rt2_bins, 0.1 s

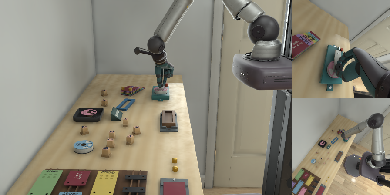R 419 -276 65, 0 -1 -100, -43 -90 1, 17, tips 15 27 124, 24 60 125, 6 58 124, -10 43 56, -22 42 51. Base. Camera 580 1262 516, -5 -95 -32, -100 6 -1

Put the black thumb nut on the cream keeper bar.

0 128 128 128 128 127 86 252 128 128 128 128 128 128 128 128 128 128 128 128 128 128 128 128 128 128
